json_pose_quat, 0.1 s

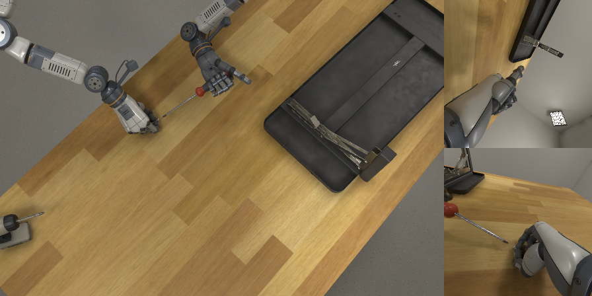R 445 100 2, -11 42 -90, 92 39 7, 0, tips 18 38 106, 19 52 108, 6 45 64, -10 42 58, -22 41 52. L 401 314 130, 83 12 54, -41 -52 75, 0, tips 66 -95 80, 22 -36 65, 5 -33 66, -12 -32 67, -28 -38 70. Camera 956 315 1205, -33 -2 -94, 4 100 -3
{"right": {"position": [0.445, 0.100, 0.002], "rotation": [0.167, -0.532, -0.816, -0.152], "gripper": 0.000, "thumb": [0.018, 0.038, 0.106], "index": [0.019, 0.052, 0.108], "middle": [0.006, 0.045, 0.064], "ring": [-0.010, 0.042, 0.058], "little": [-0.022, 0.041, 0.052]}, "left": {"position": [0.401, 0.314, 0.130], "rotation": [0.401, 0.388, 0.279, 0.782], "gripper": 0.000, "thumb": [0.066, -0.095, 0.080], "index": [0.022, -0.036, 0.065], "middle": [0.005, -0.033, 0.066], "ring": [-0.012, -0.032, 0.067], "little": [-0.028, -0.038, 0.070]}}

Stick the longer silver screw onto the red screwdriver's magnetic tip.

{"right": {"position": [0.444, 0.100, 0.002], "thumb": [0.018, 0.041, 0.104], "index": [0.019, 0.048, 0.105], "ring": [-0.010, 0.041, 0.058], "little": [-0.021, 0.040, 0.053]}, "left": {"position": [0.409, 0.313, 0.122], "rotation": [0.405, 0.398, 0.303, 0.766], "thumb": [0.064, -0.096, 0.080], "index": [0.022, -0.039, 0.059], "middle": [0.005, -0.037, 0.060], "ring": [-0.011, -0.033, 0.062], "little": [-0.028, -0.038, 0.069]}}
